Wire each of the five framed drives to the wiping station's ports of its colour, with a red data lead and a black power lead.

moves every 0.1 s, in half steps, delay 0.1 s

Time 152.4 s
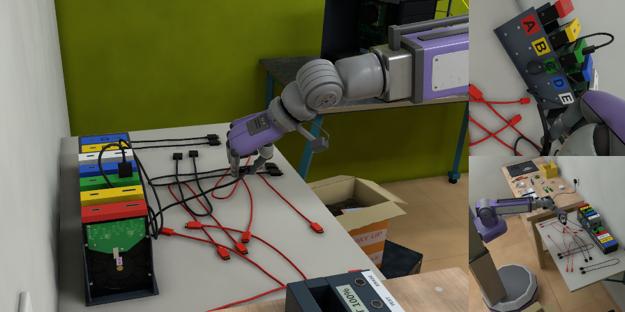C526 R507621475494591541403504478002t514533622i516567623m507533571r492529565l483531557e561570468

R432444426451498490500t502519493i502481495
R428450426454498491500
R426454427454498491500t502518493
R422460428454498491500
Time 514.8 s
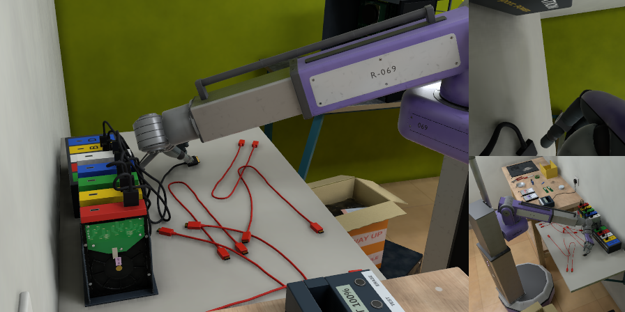C526 R475647545556571543455482587006t515530622i515565622m506536587r491531578l482532571e485605498

R506508508498502501500
R511514515
R511516515
R508512507
R504510503
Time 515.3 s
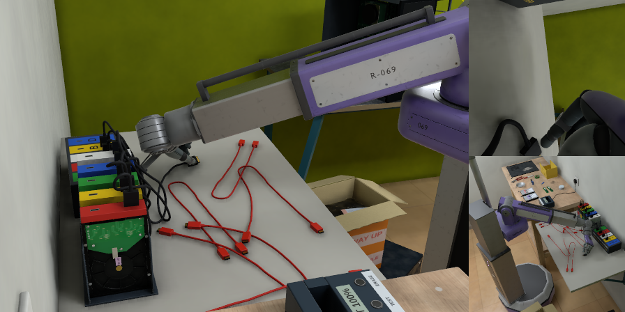C526 R476649547556571542456483588006t515530622i515565622m506536587r491531578l482532571e486607500

R500508504
R498506505
R498504505
R499504503
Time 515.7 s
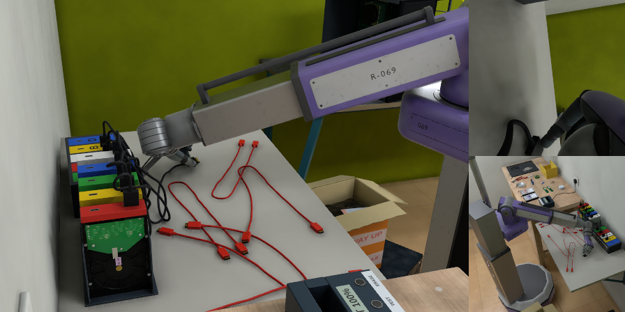C526 R476651548556571542456483588006t515530622i515565622m506536587r491531578l482532571e486608500

R499506503
R499506503
R499506503
R500504504
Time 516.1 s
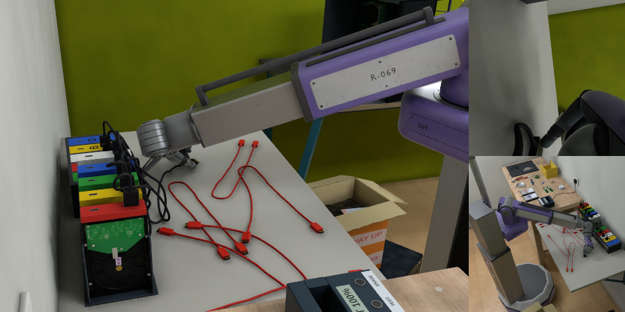C526 R476653548556571542456483588006t515530622i515565622m506536587r491531578l482532571e486610501

R500502504
R500502504
R498504505
R498504505494502496500t502500500
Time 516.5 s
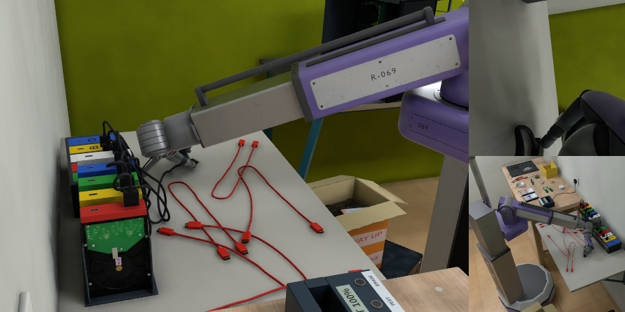C526 R476653549556571542456483588006t514530622i515565622m506536587r491531578l482532571e485610501

R499506503486500493500
R499506503483500492500i500501500
R500508504482500491500
R500508504482500491500i500498499
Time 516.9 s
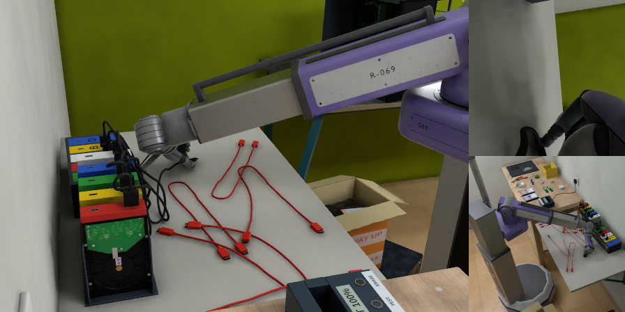C526 R475653549558572539455488589007t515530622i515567623m506536587r491531578l482532571e484608504

R502508504483500492500i501494499
R503508501487500495500i501493499
R503506501489500496500t503499501i501493499
Rt503514496i502490499m500500498r500500498l501500499
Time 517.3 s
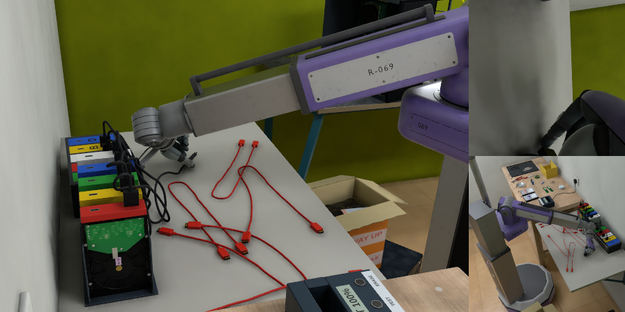C526 R475654550562572530455501589005t514530621i515565622m506536587r491531578l482532571e482606507

R503508501t505531485i505473490m500498496r500499496l502500497
Rt507540476i508461481m500498496l502499496
R504508498t504526486i506469486m500498496r500499496l502499496
Rt501515494i503482493m500498496r500499496l502499496
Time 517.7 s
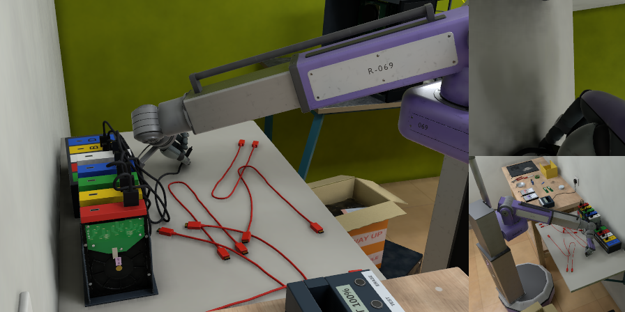C526 R475654550563572529455503589000t517546616i517556620m506535584r492530575l482531568e482606508

Rt500512495i502486495m501498496r500499496l501499496
Rt500507497i501490497m501499496r500499496l501499496
Rt499502500i498495499m501499496r500499496l501500496
Rt497483505i498509502m500501504r500501503l500501503
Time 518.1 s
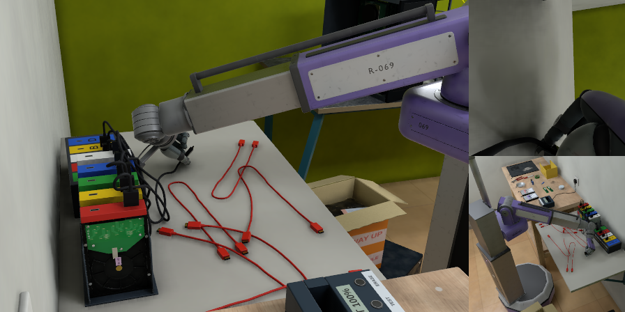C526 R475654550563572529455503589000t518546617i517556621m506535582r492529571l483530562e482606508

Rt497481505i498512502m500501505l499503510
Rt498485504i498514502l499503507
Rt500491502i498515502m500501503r499501503l499502505
Rt500498501i498515502r499501503
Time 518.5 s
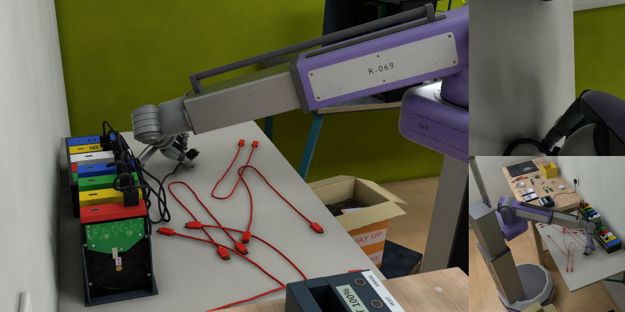C526 R475654549563572529455503589002t515530622i516558621m507536585r492530575l482532568e482606508

Ri498515501
Rt501501500i498514501
Rl501500501
Rt501501499
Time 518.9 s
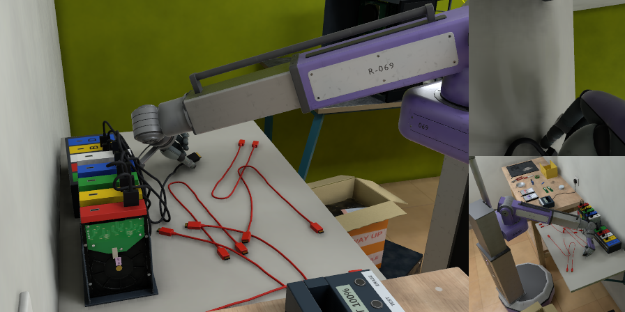C526 R475654549563572529455503589008t514528623i515565622m507536587r491531578l482532569e482606508

Rt501502499
Rt502502499l500500501
R502504504t502496499i499513500
R501500506t502494500i499515500
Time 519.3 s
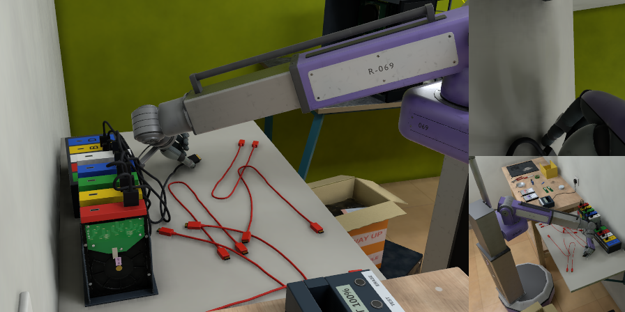C526 R475654549563572529455503589008t514529622i515567623m507536587r491531578l482532570e482606508

R501496506t502493500i500513500
Rt501494501i500506500
R503496501t500502500i501504500m500500499r500500499l501500500
R502496499t500509498i501495500m500499496r500499496l501500497
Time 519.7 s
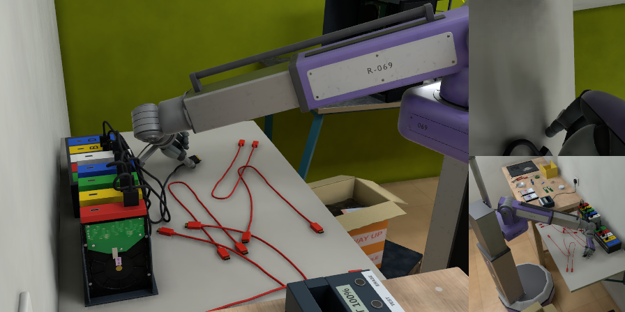C526 R475653550563572528455504589022t516523622i514582623m507536587r491531579l481532570e482605509

R499494498505500502500t499501500i501501500m499500500r500500499l501500500
R498490496514500507500i500498500m500500501
R498484496520500510500i500496500
R500478496524500513500i500491500
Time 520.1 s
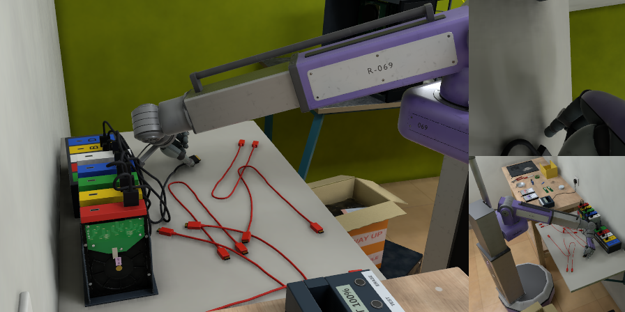C526 R475653550562572530455502589017t516527621i515581623m506536585r491531577l482532569e482605507

R503476496523500511500t500501500i500499500
R504476498519500509500t500507499i500495500m500499498r500499498l501500499
R502480499511500506500t499500500m499500500r501500500l500501501
Rt500502499i500492499r500500499l500501500
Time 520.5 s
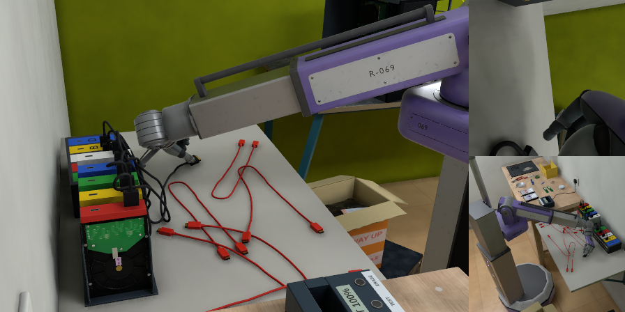C526 R475648550557571542456483588016t515525622i515576623m507536586r491531578l482532570e485606502

Rt500496501i500498500m500501501r500500501l500501502
Rl500500501
hold
R502500499502498499500t500501500i500499500r500500499
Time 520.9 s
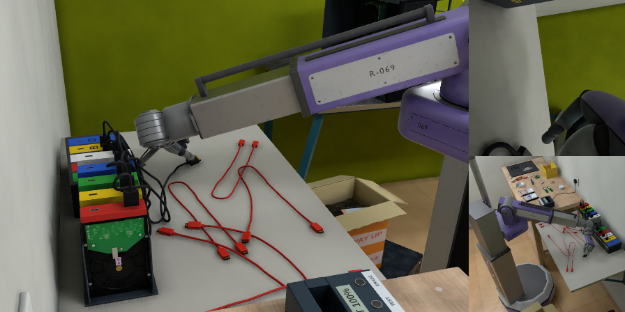C526 R475647550556571543456481588014t515525622i515571623m506536587r491531579l482532570e485605502

R506506499504486498500r500500499
R511514499505472497500
R515518499507462497500
R515520499508462498500
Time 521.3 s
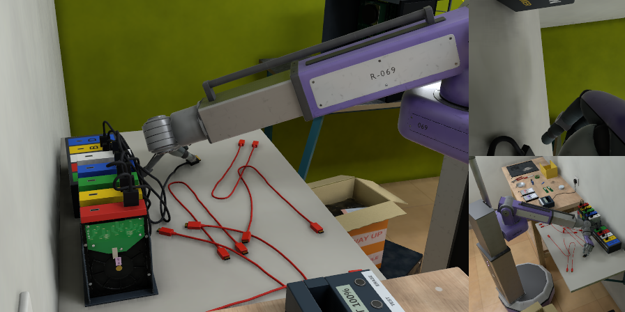C526 R476649550551569552445479581014t515525622i515570623m506537587r491531578l482532570e489607501

R509518500506474499500
R504516500
R500512500
R502508499
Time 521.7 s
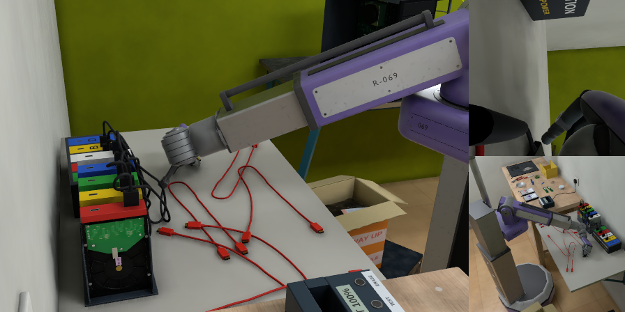C526 R477652550543566561434477571013t515525622i515570623m506537587r491531578l482532570e499612499

R502506499
hold
hold
Rt503498501
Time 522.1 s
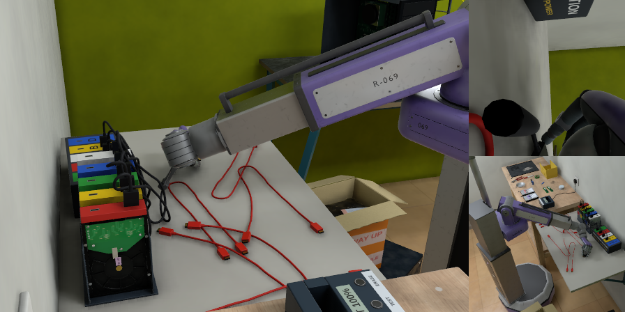C526 R477653550543566561434477571012t513527621i515570623m506537587r491531578l482532570e498612499

Rt504498501
hold
Rt505497501
Rt503502501i500496500
Rt502504500i500494499
hold
Rt502505500i500496500
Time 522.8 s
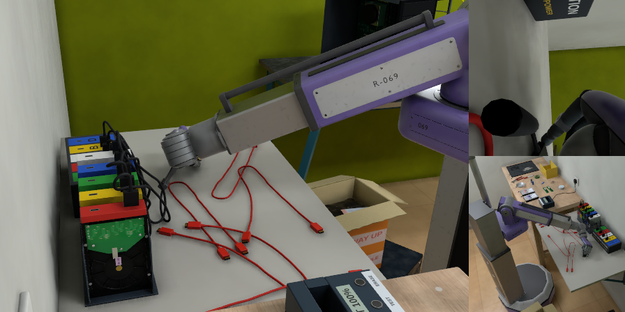C526 R477653550543566561434478571009t513528622i515567623m506537587r491531578l482532570e498612499

Rt503502499i500501500
Rt503506498i500496499m500499497r500499497l501500498
Rt503506498i501494499m500498496r500499496l502499496
Rt503507499i501493499m500498496r500499496
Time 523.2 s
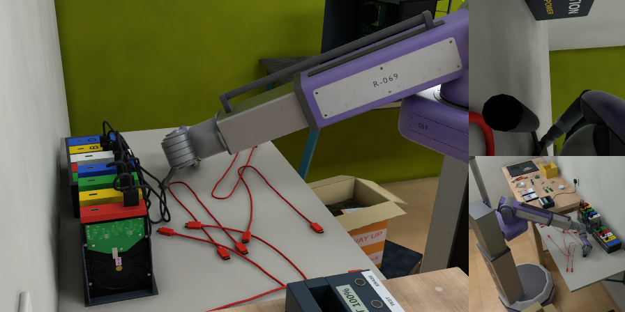C526 R477653550543566561434478571007t513530621i515566623m506536586r491531578l482532570e499613499

Rt503506499i501494499m500498496r500499496l502499496
Ri501493499m500498496r500499496l501499496
Rt503506499m500499496r500499496l501499496
Rm500499496r500499496l501500497
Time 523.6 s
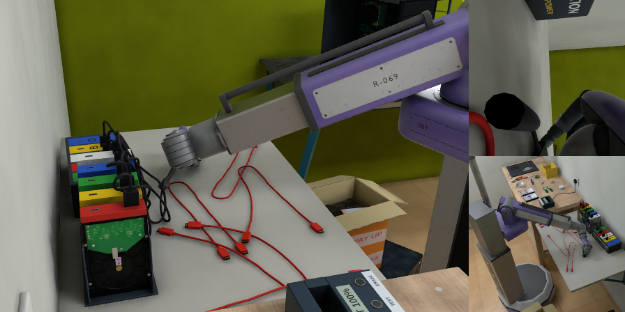C526 R477653550543566561434477572004t513531621i515566623m506534581r492530573l483531564e498613499

R501502502496500495500m500499496r500499496l501500498
R499504503492500493500m500499496r500499496l500500498
R499504503489500492500
R499504503489500490500m500500497r500500497l500501499
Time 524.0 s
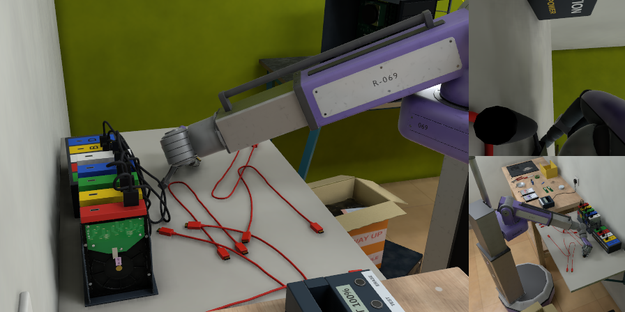C526 R477653550544567560433480572004t513531622i516566623m507533577r492529570l484530561e498612499

R499506503489500490500
R499506503490500489500
R501506502491500491500r500500497l501500500
R501504502492500493500
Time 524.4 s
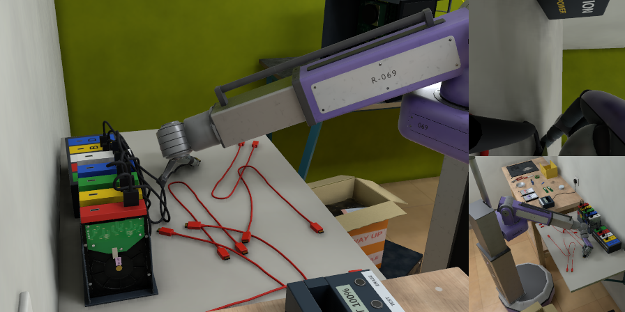C526 R477654550549568555432490573003t511531621i516566623m507533573r492529567l483531559e495610502

R501504502
hold
R503504501
hold
hold
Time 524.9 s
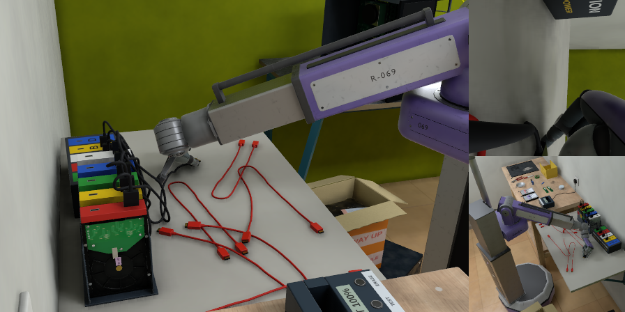C526 R476654550552568552432496573003t511531621i515566623m507533573r492529566l483531558e494609503

R501506502502500495500
R500506500503502492500t506506499i501494499r500501498
R503506501496502497500
R503506501491500504500
R503508501494500501500
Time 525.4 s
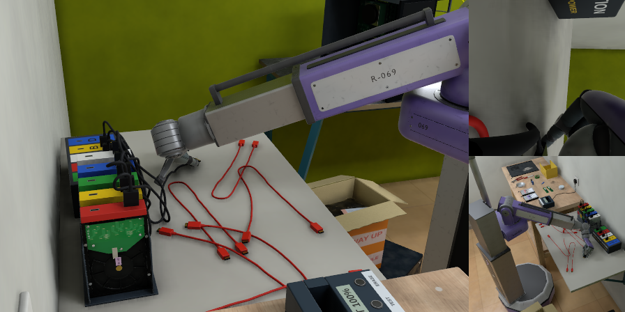C526 R476654550554566552432497574003t512531622i515566623m507533573r492529566l483531558e493609502

R501510502502500495500
hold
R501510502500500496500
hold
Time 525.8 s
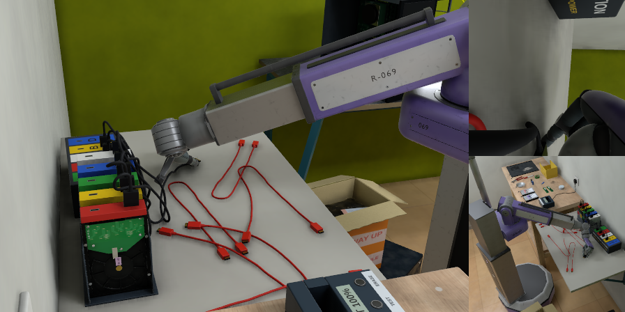C526 R476654550554566552432498573003t512531622i515566623m507533573r492529566l483531558e493609503

hold
Rt505507498i501491499
R503508501t506512496i502486497m500500499r499500498
R503500501i502485497m500500498l501500500
R500492500t506514495i503483496m500500498r499500497l500500499
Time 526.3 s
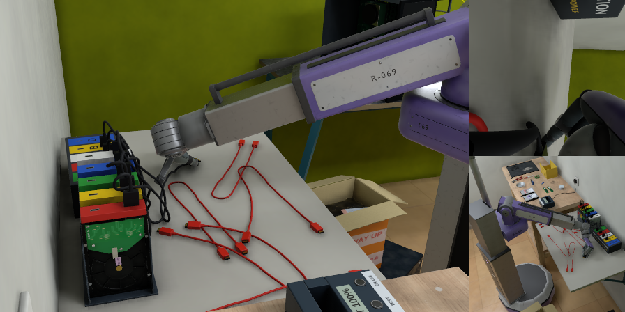C526 R476654550555565552432498573003t512532621i515566623m507533573r492529566l483531558e492609503

R500480500t505514496i503482496m500500498
R500470500t503512497i502486497
R503458501t500508498i500491498m500500499r500500498
R503456501t500508498i500494499m500500501r500500499l501500501
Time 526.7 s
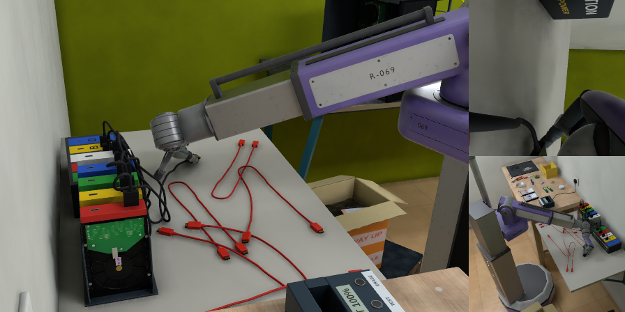C526 R476650550555566552432499573003t515530622i516565623m507533571r492529564l483531557e493606503

R500468500m500500502l501500502
R500486500i501493499r500501500l501500503
Rm500500502r500501501
hold
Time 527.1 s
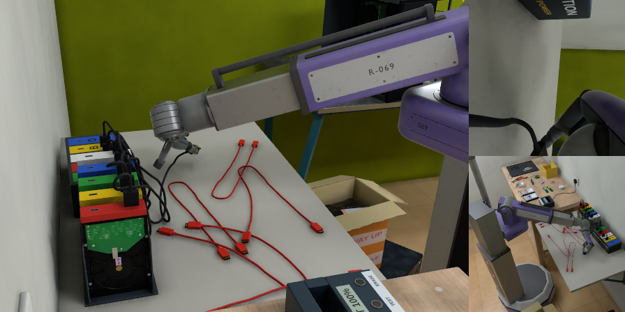C526 R476645550555566552432499573004t515530622i515565623m507533572r492529565l483531558e493601503

hold
R506470495495496503500t500510497i501492498r499500499
R512442488486490504500m500500499r499500498l501500500
R512428483469480506500i501491498m500500498r500500497l501500499
R506434484453470509500t500511496i501490498
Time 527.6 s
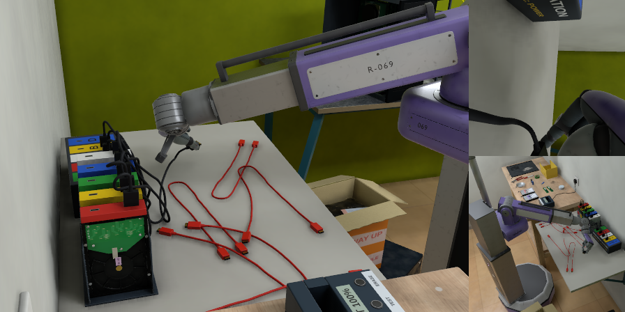C526 R477642550554567551431500572004t514530622i515565623m507533573r492530566l483531559e496595503

R498444486445464510500t501513496i502488498m500500498
R490452487443462511500t501515495i502485497
R481458489442462512500t502516495i503482496l501500500
R474460492442462512500t502518493i503482495m500500499r499499498
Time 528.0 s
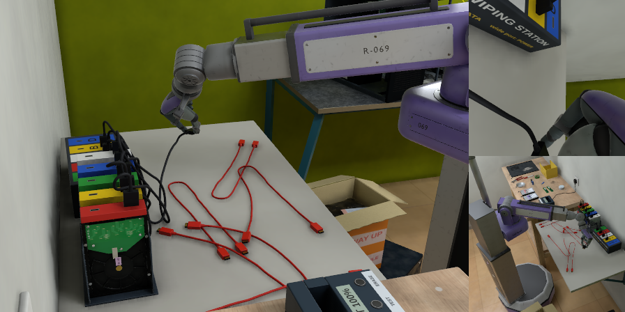C526 R477630546539585535416518551003t513531622i516565623m507533571r492529565l483531557e506576512

R471464494442462512500t502521492i503481495
R465466496442462512500
R461470496440462513500
R455470499440460513500
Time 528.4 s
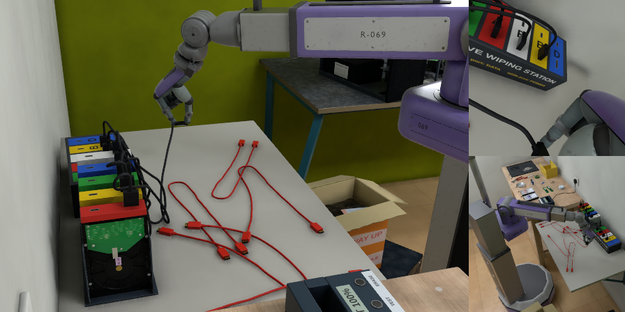C526 R472624543528595511406524524003t513531622i516564623m507533570r492529564l483530557e508566529

R452472501440460513500
R445474501441462510500
R439476502441462510500
R434478505441462510500
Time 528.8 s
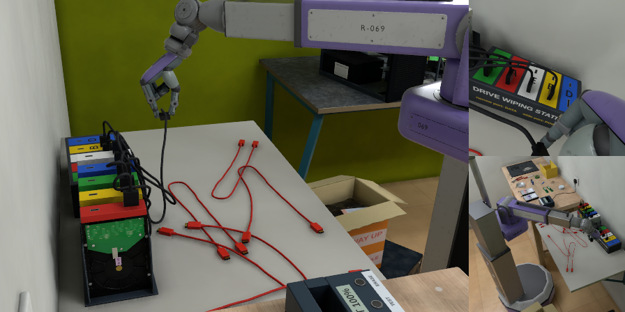C526 R461618542521595476403518485003t512531622i516564622m507533570r492529564l483530557e500565550

R426480508450468510500
R426482508461476507500
R449488504478486504500
R478494501
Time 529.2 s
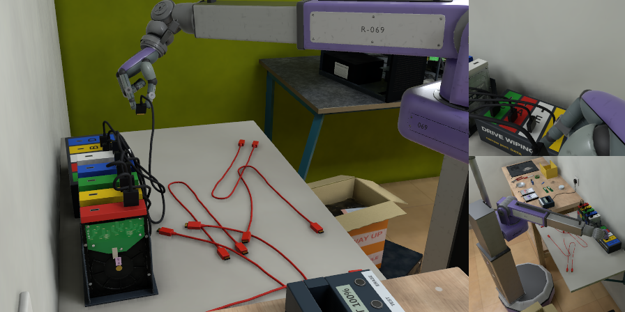C526 R448613542523584451408502461003t512531622i516564622m507533570r492529564l483530557e482570568

Rt503515495i501487497
Rt503510497i501492498
hold
hold
